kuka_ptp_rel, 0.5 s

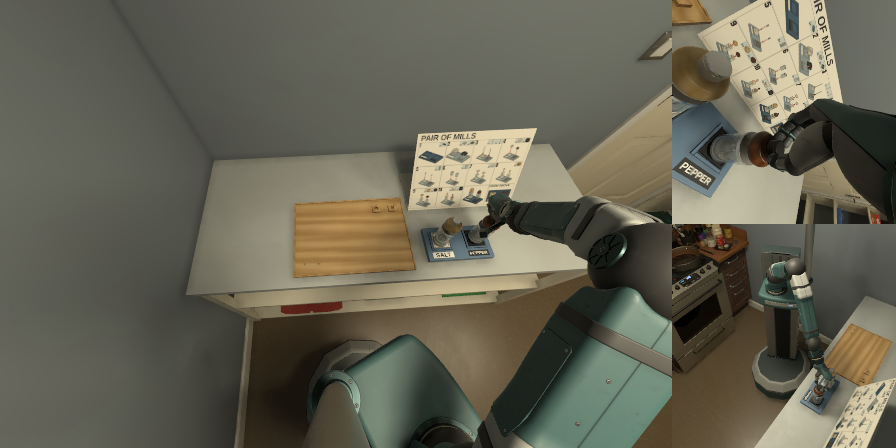R joints -32 47 97 -7 -38, 611 341 182, 38 -20 -90, 47 89 0, 19, tips 15 28 124, 24 63 126, 6 63 125. Torso joints 772. Base. Head 62 62. Camera -30 230 885, 22 42 -88, 88 -47 0

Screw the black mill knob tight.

PTP_REL {A1 2.30, A2 0.85, A3 -4.45, A4 9.35, A5 36.46}
GRIP(4.2)
